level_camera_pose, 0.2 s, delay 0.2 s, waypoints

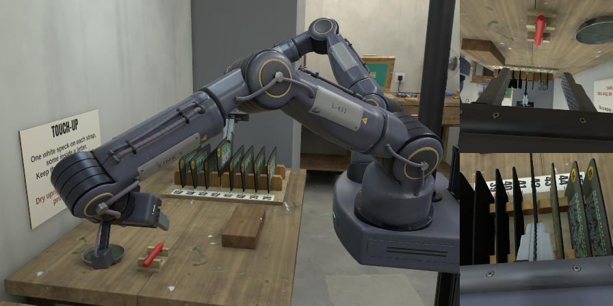R -10 273 1282, -13 78 -62, -98 0 21, 2. L -157 309 724, 16 58 80, -98 0 20, 70. Base. Camera 415, 0 24 97, 100 1 0
R498568570487578438402500521002 L461577431516558580402500520070 B500500500

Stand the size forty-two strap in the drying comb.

R498577570487578438402500521000 L461577431516559579402500520070 B501501500
